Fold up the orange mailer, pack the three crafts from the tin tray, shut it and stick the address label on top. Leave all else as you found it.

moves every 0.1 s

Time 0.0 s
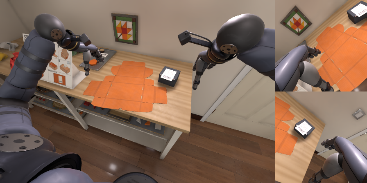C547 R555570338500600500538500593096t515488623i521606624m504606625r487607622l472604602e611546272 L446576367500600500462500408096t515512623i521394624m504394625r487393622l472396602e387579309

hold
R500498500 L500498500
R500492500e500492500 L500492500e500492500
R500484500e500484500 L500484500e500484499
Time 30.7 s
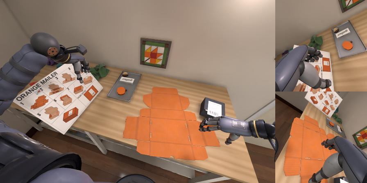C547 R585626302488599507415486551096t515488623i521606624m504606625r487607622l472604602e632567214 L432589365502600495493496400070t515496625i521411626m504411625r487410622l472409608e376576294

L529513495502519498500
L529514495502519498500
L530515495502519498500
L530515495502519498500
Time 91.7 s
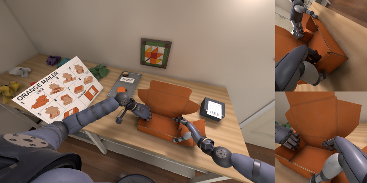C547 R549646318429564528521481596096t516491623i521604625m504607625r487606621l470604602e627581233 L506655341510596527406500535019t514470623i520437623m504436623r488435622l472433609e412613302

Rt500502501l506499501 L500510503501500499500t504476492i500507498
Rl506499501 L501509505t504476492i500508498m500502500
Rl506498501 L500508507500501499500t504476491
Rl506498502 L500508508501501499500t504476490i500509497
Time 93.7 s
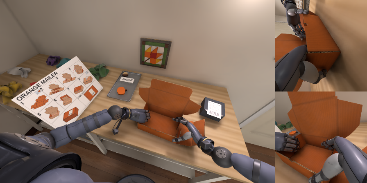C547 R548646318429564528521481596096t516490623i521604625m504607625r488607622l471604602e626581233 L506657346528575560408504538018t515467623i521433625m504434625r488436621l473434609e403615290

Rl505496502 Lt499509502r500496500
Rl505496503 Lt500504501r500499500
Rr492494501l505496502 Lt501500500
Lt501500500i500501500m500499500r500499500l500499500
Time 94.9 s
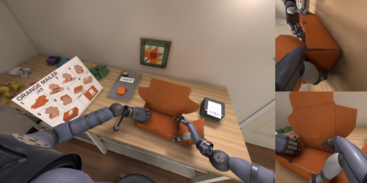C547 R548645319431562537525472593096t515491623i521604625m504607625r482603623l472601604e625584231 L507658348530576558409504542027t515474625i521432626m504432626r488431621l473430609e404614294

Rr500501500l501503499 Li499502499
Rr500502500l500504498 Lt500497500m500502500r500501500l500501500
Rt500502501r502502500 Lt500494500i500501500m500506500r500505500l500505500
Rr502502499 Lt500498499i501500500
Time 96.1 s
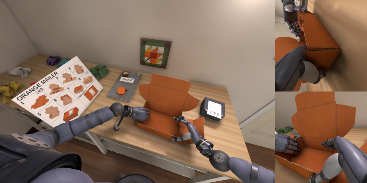C547 R548645319431562537525472593096t516491623i521604625m504607625r488607621l472605602e625584231 L507659349527577558408502540010t515467624i521441624m504442623r488440621l472437609e405614294

R501501502 Lt506459479i499516494m501507498r500503500l500503500
L502506499
Rt498502500 L503505499
Rr499500501 L503504499
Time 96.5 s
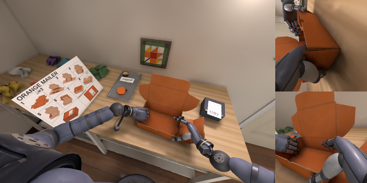C547 R548645319431562537525472593096t516491623i521604625m504607625r488607621l472605602e625584231 L507659349527577559408501540006t515465624i520444623m505444623r488442621l472440609e405614294

hold
Rr498500501 L502503498m500506497
Rr498499500
Rt498502501 L502502498
Lt506461478
Rt498503501
R500501502t498503500r498500500
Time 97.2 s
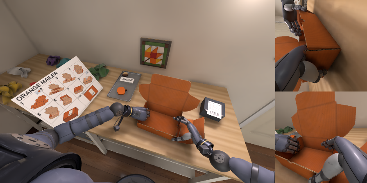C547 R548645319431562537525472593096t515490623i521604625m504607625r488607622l472605602e625584231 L507658349526577559408501540006t515465624i520444623m505444623r488443621l472440609e405614293

hold
Rt498502500
Rt498502501 L502503498
L501505499
L501508500
Rt499503500 L500510502
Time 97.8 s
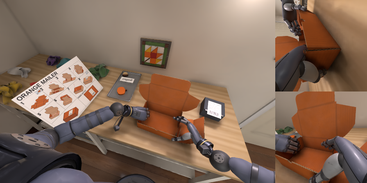C547 R548644319431562538525472593096t515490623i521604625m504607625r487607622l472605602e625584231 L507659350526577559408501539005t515465623i520445623m505444623r488443621l472440609e405614294

L500512503t506462479i500512495
L500514503t505463479i500513493
R500504504499500501500r498499500 L500514503t503474489i499509496m500503499
R500504504t500499501 Lt501494498i499502499m500501500
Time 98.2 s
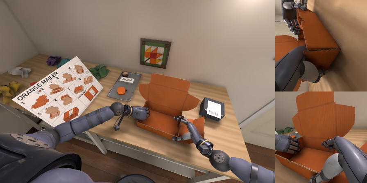C547 R548644320431562538525471592096t514492623i521604625m504607625r488607621l472605602e625584232 L506659351526577559408502539004t515464623i521445623m505445623r488443621l472440609e405614295

Rt501498501r497499500 Lt500501500i499499500m500499500r500499500l500499500
Rt501498500 L500514502t501502500i500497501m500497500r500497500l500497500
Rt501500500 Lt501502499i500496500m500496500r500496500l500496500
Rt502501500 Lt501504499i500494500m500494500r500492500l500493500
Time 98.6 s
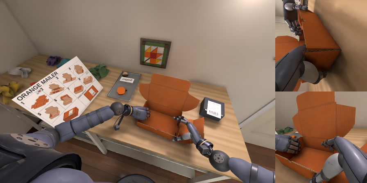C547 R548645319431562538525471592096t514488623i521604625m504607625r487607621l472605602e625584232 L507659351528577558409503541012t514469624i520442624m505442623r488440621l472438609e405614296

Lt501509500i500487501m500489502r500490500l500490500
Rt502502500 L497514503502502498500t501509501i500485502m500490502r500491500
Rt502502500 Lt500505501i501486501l500495500
Rt501503501r499500501 Lt500501501
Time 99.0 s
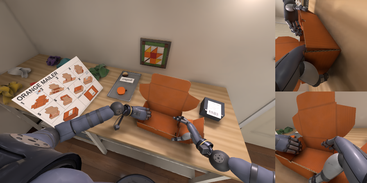C547 R548645319431562538525472592096t516490623i521604625m504607625r486607621l472605602e625584232 L507659351529577557409504541033t515478624i521428625m505431625r488430621l472429609e405614296

Rr500500501 L497513503t500499500i500501500m499499500
Rt500503501 Li500506500
Rt500502500 Lt500499500m499499501
Rr500498500 Li500504500
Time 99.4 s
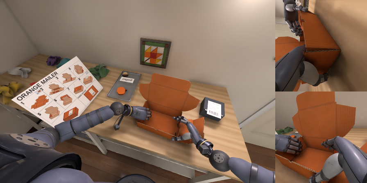C547 R548645319431562538525472593096t516491623i521604625m504607625r487608622l472605602e625584232 L507659351529577557409504541034t515477624i521427625m504429625r488429621l472428609e405614296

L497512503
L497507503i500503500m501501500
Rr500499500 L496502503i500503500
L496497503i500503500
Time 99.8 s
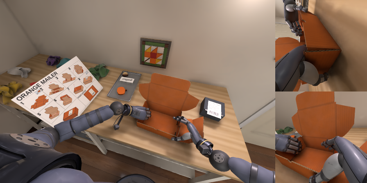C547 R548645319431562537525472593096t516492623i521604625m504607625r487606622l472605602e625584231 L507659350529577557409503542032t515477624i521429625m504429626r488429621l472428609e404613295

Rt499497500r500501500 L497493501e496498497
Rt499496500 L496492501
L496495501
R501500499 L498501501
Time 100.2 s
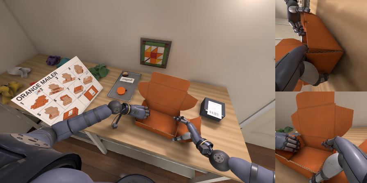C547 R548645319431562537525472593096t515488623i521604625m504607625r487607622l472605602e625584231 L505656351531575558410504542033t515478625i521430626m504430626r488429621l472428609e403612294

L500506501t499498500
L500510500
R499500500 L499512499
L499511499
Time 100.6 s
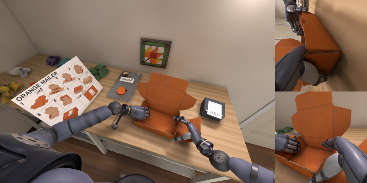C547 R548645319431562537525473593096t515488623i521604625m504607625r487607622l472605602e625584231 L505659351531575558409504542033t514478625i521430626m504430626r488429621l472428609e403612294

L499511499t500497499
L500505499t501497499
L501499499
L503492499t502496500
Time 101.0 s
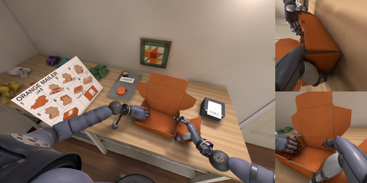C547 R548645319431562537525473593096t515488623i521604625m504607625r487607622l472605602e625584230 L505659351530576557409504542033t514478624i521430626m504430626r488429621l472428609e404612294

L504488498
L502491498t501495499i499501499
Lt501495499
hold
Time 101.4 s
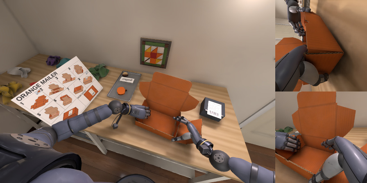C547 R548645319431562537525473593096t515487623i521604625m504607625r487607622l472605602e625584231 L506656351530576558409504542033t515478625i521430625m504430626r488429621l472428609e403612295

hold
Lt500494499
Rt501501500
L500499498
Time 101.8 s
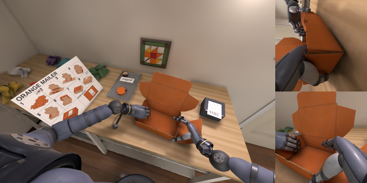C547 R548645319431562537525473593096t515488623i521604625m504607625r487607622l472605602e625584230 L506656350530575558409504542033t516478625i520429625m504430626r488429621l472428609e403612294

L500498498i501502501
hold
Lt499494498i501502500
L500500499t499493499
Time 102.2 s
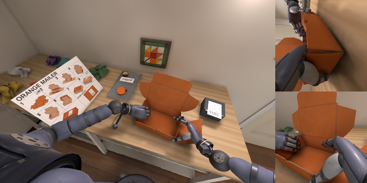C547 R548645319431562537525473593096t515487622i521604625m504607625r487607622l472605602e625584230 L506655350531575558410504542032t516477624i521430626m504430626r488429621l472428609e403612294

hold
Rt501502500
Rt501503501
hold
Rt501504501 Li499502500
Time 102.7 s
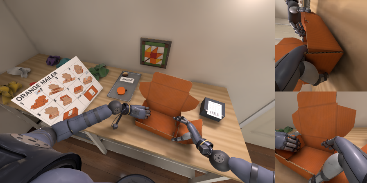C547 R548645319431562537525473593096t515488623i521604625m504607625r487607622l472605602e625584230 L506655350530575558409504542032t515476625i522430626m504430626r488429621l472428609e403612294

hold
hold
Rt500502500 Li500502499
hold
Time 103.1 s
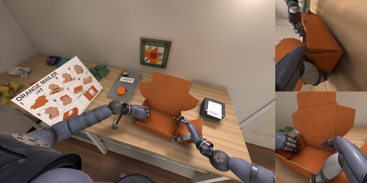C547 R548645319431562537525473593096t516492623i521604625m504607625r487607622l472605602e625584230 L506655350530575558409504542032t515477625i521430625m504430626r488429621l472428609e403612294

Lt499494498
hold
hold
Lt499495499
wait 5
Lt499496500
Rt501501501
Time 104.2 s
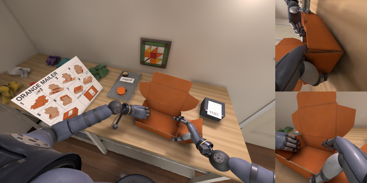C547 R548645319431562537525473593096t515491623i521604625m504607625r487607622l472605602e625584230 L506655350530575558409504542032t515476624i521430625m504430626r488429621l472428609e403612294

hold
Rt501501500
hold
Rt501501500
Rt500501501
hold
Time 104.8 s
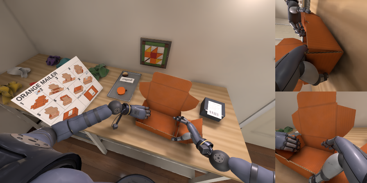C547 R548645319431562537525473593096t516491623i521604625m504607625r487607622l472605602e625584230 L506655350530575558409504542031t515476625i521430625m504430626r488429621l472428609e403612294

R500500500 Lt500496499i501501500
Rt500501500
hold
hold
Lt499496499
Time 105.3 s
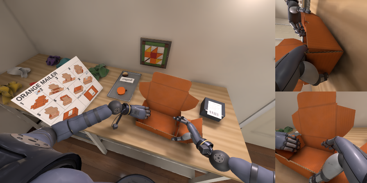C547 R548645319431562537525473593096t516492623i521604625m504607625r487607622l472605602e625584230 L506655350531575558409504542032t515476624i521430626m504430626r488429621l472428609e403612294

Li499502500
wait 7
Rt501500500
Lt499497499
hold
hold
hold
hold
hold
Lt500496500i500501499
hold
hold
Rt500501500
hold
Li500502500
Lt500497499
hold
hold
hold
hold
hold
hold
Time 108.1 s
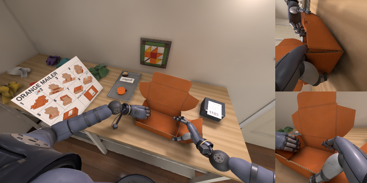C547 R548645319431562537525473593096t516492623i521604625m504607625r487607622l472605602e625584230 L506655350531575558410504542032t515476624i521430625m504430626r488429621l472428609e403612294

R499500502 L498500502t500499500i500501500m500502500r500506500l500505500
R497500504 L497500505t501484496i500508498m500505498
R496499505t500499500 L496501506500501500500t503469490i499516496m500509497
R497499505t499497500 L497502504t505459482i499522493m500511496
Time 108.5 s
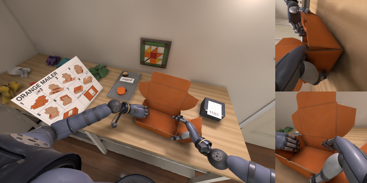C547 R547645320431562537525473593096t516492623i521604625m504607625r487607622l472605602e624585232 L505656352531575558410504543022t515471623i521433625m504434624r488435621l472432609e402611295

R497499505t499497500 L499503501t504465484
R496499505t500499500 L501503499t504469486i500519493m500509497r500503500l500504500
R496499505500501500500t501502500 L501503498t503475490i500515495m500507498r500504500
R497501504 L501504498t502482493i500511497m500504499r500503500
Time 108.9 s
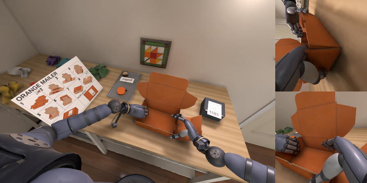C547 R545645323431562538526472593096t515488622i521604625m504607625r487607622l472605602e624585234 L504658352530576558410503543016t515467623i521435624m504437624r488438621l472436609e403611295

R498504503496500501500t501504501 Lt501488496i499507498m500502499
R499506501493500502500t501504501 Lt500493498i499505499m500501500
R500506500493500502500 Lt500496499i500503499m500500501
R500505500495500501500t500503501r499499500 Lt500497500i500502500
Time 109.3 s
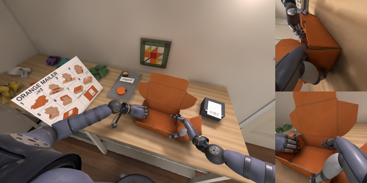C547 R545646323430563533526480594096t516491623i521604625m504607625r490608621l472605602e624583237 L505658352530576558410504543020t515470624i521434625m504436625r488438621l472436609e403612295

R501505500496500501500 Lt500498500i500502500
R501506500496500501500 Lt500499500i500501500m500500499
Rl500499501 Lt499499500
Rr496497501 Lt499500500i500501500m500499500
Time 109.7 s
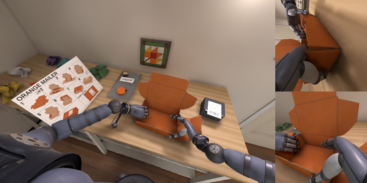C547 R545647323430564531526482595096t516491623i521604625m504607625r491608621l472605602e624582239 L505658352531576558410504543022t515471624i521433625m504435624r488438621l472436609e403612296

Lt499500500
Rt499501500r495498501 Lt500498500i500503500m500501501r500502500l500502500
Lm500501500
Rr494500501
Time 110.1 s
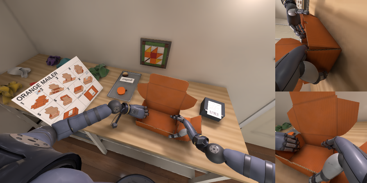C547 R545647323430564531526482595096t516491623i521604625m504607625r491606621l472604602e624582239 L505658352531576558410504543021t515471625i521434626m504436625r488440622l472438609e403612296

Rt499501500r494500501
Rr493500501 Lt500499499i500501499
R501504502498500502500
Rr492500500 Lt500499500
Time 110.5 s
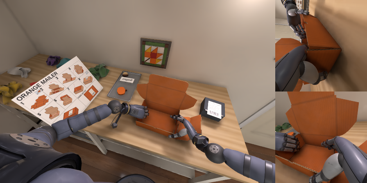C547 R545647323430564531526483595096t515492623i521604625m504607625r489606622l470605602e624582239 L505658352531576558410504543022t515472624i521434625m504436625r488440622l472438609e403611296

Rt499498500l502499500 Li500501500
Rt500496500r493501499 Lt500496499i500503500m500501500
Rl504498501
Rl504501499 L500502501t500497499i500502500
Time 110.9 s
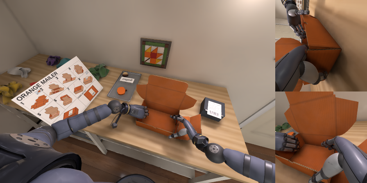C547 R545647323429564531526483595096t515488623i521604625m504607625r488605622l470605602e624582239 L505658352531576558410504543021t515472624i521434626m504437625r488440622l472438609e403611296

Rl504500500
R501502501498500501500r493502499l505497501 Lt500498500
R502496501495497502500l506497501
R503490502492494502500l506497501 Lt500498500
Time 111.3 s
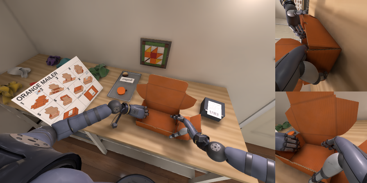C547 R546645323428564527524487596096t515488623i521604625m504607625r487606622l469605601e624581239 L505658352531576558410504543022t515472624i521434626m504437625r488440622l472438609e403611295

R504486502490491503500r494502500
R504485503489490503500r495502500l506499500 Li500501500m500499500
R507488508488490502500l506499500
R509491514488491501500l504499500
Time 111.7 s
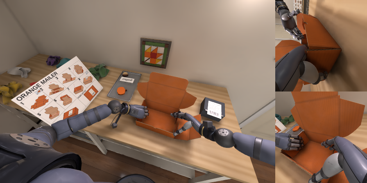C547 R548640325424564505510504599096t515488623i521604625m504607625r484608622l473604602e626568245 L505658352531576558410504543022t515472625i521434626m504436625r488440622l472438609e403611295

R507495511492495501500r501500500l500501500
Rr502500500l499502499
Rr503500500l499501500
R500500500r503499500
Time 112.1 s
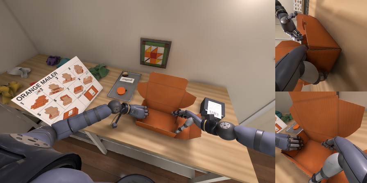C547 R549639326423564500507509599096t515488623i521604625m504607625r487607622l472604602e625564249 L505658352531576558410504543022t515473625i521434626m504436625r488440622l472438609e403611295

hold
Rr501500500
R499499500
R499498500r499500500
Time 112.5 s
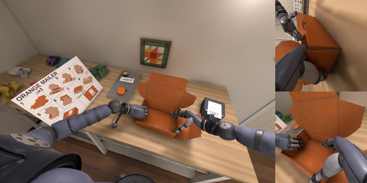C547 R549639326423564500507509599096t515488623i521604625m504607625r488607622l472605602e625564249 L505658352531576558410504543022t515473625i521434626m504436625r488440622l472438609e403611295

R499499500
hold
hold
R500503501
R500507502500499500500
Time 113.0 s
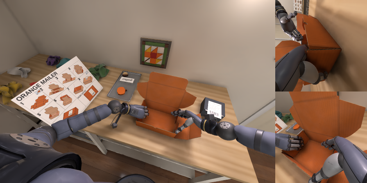C547 R549639326423564500507509599096t515488623i521604625m504607625r487607622l472605602e625564249 L505658352531576558410504543022t515473625i521434626m504436625r488440622l472438609e403611295

R499508500
R498508497
R498509496
R497510496500500500500
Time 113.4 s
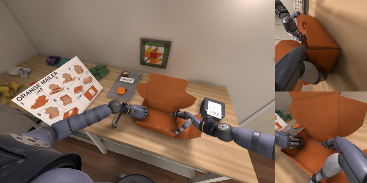C547 R548642325423564500506507600096t515488623i521604625m504607625r490607622l472605602e625567249 L505658352531576558410504543022t515473625i521434626m504436625r488440622l472438609e403612295

R499511496505497500500
R502512497511495500500l500499501e499546467
R502512498513500500500e496548464
R501511500512507500500r495501500
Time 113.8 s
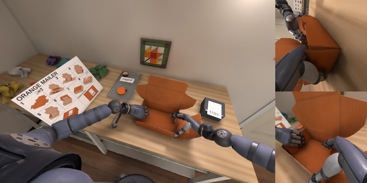C547 R548645324424565507503492600096t516487623i521604625m504607625r491606622l471604602e624581239 L505658352531576558410504543023t515473625i521434626m504436625r488440622l472438609e403612296

R498509503507511500500l501500500
R496507505503511501500t497502501e497506501
R494506506501510501500t496505502r494500500l502500500e497504505
R495506504500508501500t495506502r494499500
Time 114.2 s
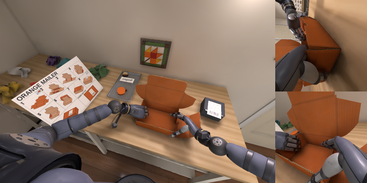C547 R546646326427564524518484597096t517484622i521604625m504607625r490608621l471605602e623585237 L505658352531576558410504543024t514474625i521434626m504436625r488440622l472438609e403611296

R498504502499505501500t496506502r493499500
R500503502
Rt498506502r493499500
Rt499506502l503499500
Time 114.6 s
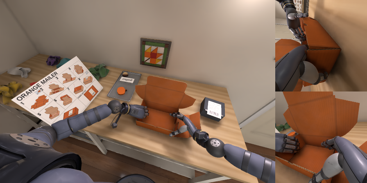C547 R546646326428564527522483596096t514486622i521604625m504607625r488607621l470605602e623585238 L505658352531576558410504543024t514474625i521434626m504436625r488440622l472438609e403611296

Rl504499501
Rr494500501
Rt500506502l505499500 Lt501497499
R500504501l505498501
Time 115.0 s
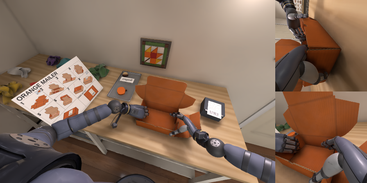C547 R546646327428564527522483596096t514489623i521604625m504607625r488607622l470605602e623585238 L505658352531576558410504543024t515474625i521434626m504436625r488440622l472438609e403611296

R499504502499502501500t500504501l505499501
R497504504499507501500t500503501l506497501
R495503506499511501500t500502501l506498501
R494504506498512501500t500501501r493500500
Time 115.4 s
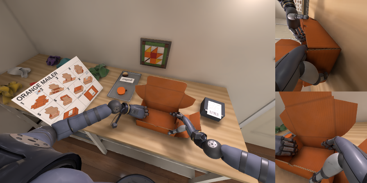C547 R545646328431564534530482594096t514490624i521604625m504607625r488606622l471603603e622585240 L505658352531576558410504543024t515474625i521434626m504436625r488440622l472438609e403611296

R495504505498511501500r493501499 L500502501t500498500
Rt501502501l505500500 L499503502500499500500t500499500i500501500
Rt501503501r493502499 L499505502500497500500t500501500i500499500m500499500r500499500l500499500
Rt502502501l506499500 L499506503501496499500t500503500i500497500m500497500r500497500l500497500
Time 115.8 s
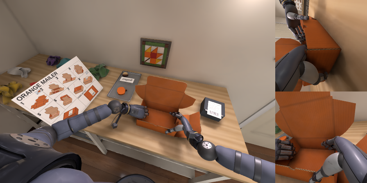C547 R544646329434564540539483591096t514489623i521604625m504607625r488606622l471605602e621586243 L504658353529576558409504541024t515474625i521434626m504436625r488440621l472438609e403612295

Rr492502500 L498507504501496499500
L497508504501497500500t500501500
Rl507497501 L498509504501498500500
L498509504501499500500i500501500
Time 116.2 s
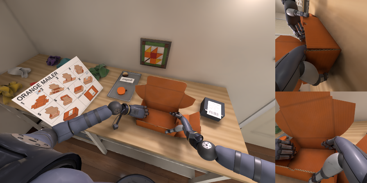C547 R543646329434564540539483591096t515488623i521604625m504607625r488608622l471606601e621586243 L504658353527576559407504536030t515477625i521431626m504433625r488437622l472435609e404613294

Rl507497502
Rr492500499
Rr492499499l507496502
Rt500501500 Lt500497500i500503499r500498500l500498500
Rr492501500l507497502 L498505503501501499500t501496499i500504499r500501500l501501500
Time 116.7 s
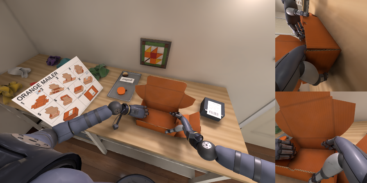C547 R543646329434564540539483591096t515488623i521604625m504607625r488606621l471605602e621586243 L504658353526576559407504536029t515476625i521431626m504433625r488437622l472435609e404613294

Rl508496502 L498501503501502497500t501489497i500507498m500502499
Rl508496502 L498498503501503496500t502483496i500510498m500504499
L497495503501503496500t502481495i500512497m500505499
Rr491502499l507496502 L498495502501503496500t501482494
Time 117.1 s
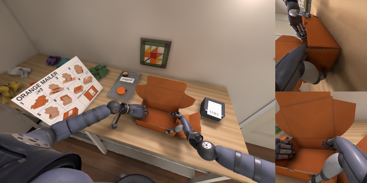C547 R543646329435564540539482591096t516487623i521604625m504607625r488606622l472604602e621586243 L504657353529576558408507538017t516469623i521437625m504436624r488438622l473436609e402611294

L499497500500503497500t500483494i500508498m500504499r500503500l500502500
R501504501498501502500l507497501 L500499500500502498500t500484494m500504499l500503500
Rr491503499 L500499500500502498500r500503500
Rt500503501 L500500500t500483494i499505499m500502500r500502500l500502500
